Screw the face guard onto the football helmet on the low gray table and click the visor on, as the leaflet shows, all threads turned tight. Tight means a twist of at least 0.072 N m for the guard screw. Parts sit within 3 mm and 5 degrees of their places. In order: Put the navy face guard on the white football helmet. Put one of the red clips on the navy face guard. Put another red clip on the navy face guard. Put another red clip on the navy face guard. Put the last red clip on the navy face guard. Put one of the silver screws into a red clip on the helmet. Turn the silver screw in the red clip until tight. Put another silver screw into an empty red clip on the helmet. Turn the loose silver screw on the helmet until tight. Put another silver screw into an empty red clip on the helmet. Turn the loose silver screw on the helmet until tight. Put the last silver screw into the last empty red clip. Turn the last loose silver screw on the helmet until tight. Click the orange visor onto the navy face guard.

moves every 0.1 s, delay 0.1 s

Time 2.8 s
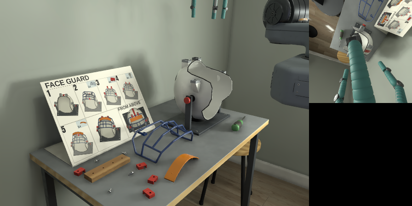C518 R553499530497600503413499450128e578432474

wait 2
R499502500500499499500
R498505501501497498500
R496508501501495498500
R495510502501494497500e499502503
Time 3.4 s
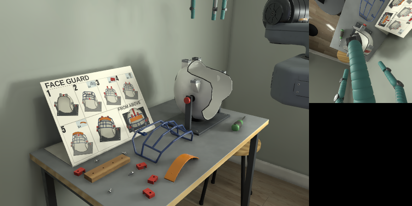C518 R552501530499600504415501447128e576432474

R494513502502492496500e499503504
R494516503502490495500e496503503
R491518502503489494500e494503503
R487520500503487494500e494503502
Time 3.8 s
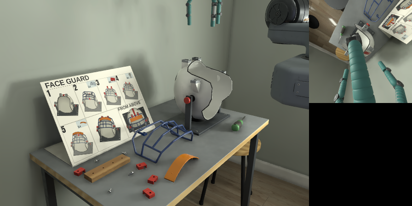C518 R549508531506600507424509435128e575433476

R486521499504484494500e493504501
R485523498504482494500e492505499
R482524496504481495500e491505498
R479525493505480495500e491505496
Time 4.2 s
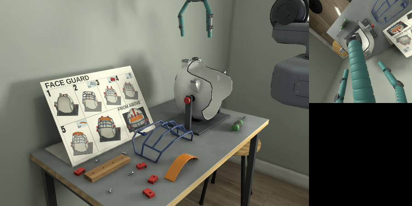C518 R542518530513598515445520419128e571436476

R478526490505479495500e491506495
R476526486505478496500e491506493
R475527482505476496500e492507490
R474527476504475497500e492507488
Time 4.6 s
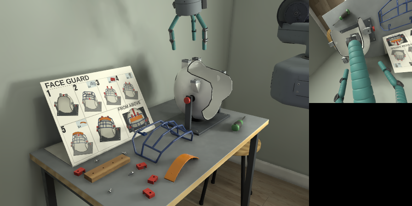C518 R532530525513595527478530407128e566439473

R474527472503475497500e493507486
R475527467503475498500e493508484
R477527463502476499500e495507482
R480526460501476499500e494508482
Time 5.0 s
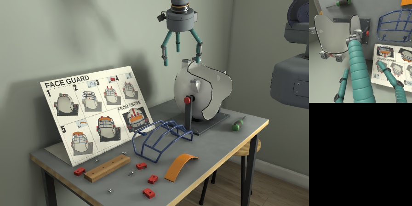C518 R521542511505593535515534407128e563442466

R482525458500476499500e495507482
R486525456499478499500e499505481
R490523455499479500500e499507481
R493521457499480500500e499506481
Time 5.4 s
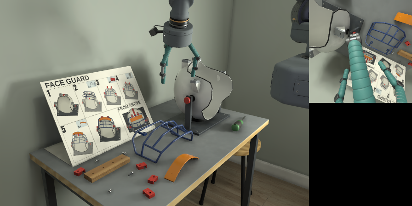C518 R514554490493593536549534420128e561445457

R496519458498482499500e500505482
R498517463498485499500e502505484
R500515467498487499500
R502513472498489499500
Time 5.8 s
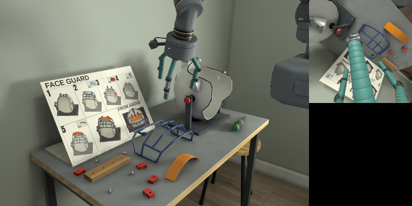C518 R513561476488594533565533431128e561448450

R501510478498491500500
R501507484498494500500
R502504490498497499500
R501502496499498499500
